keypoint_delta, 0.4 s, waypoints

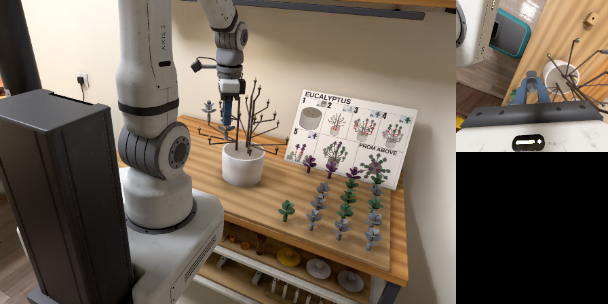R 14 328 803, 0 100 -1, -9 1 100, 19. Base. Camera 1466, 3 48 88, 100 -5 0

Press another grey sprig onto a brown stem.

R441500580497500519499500481 B500500500
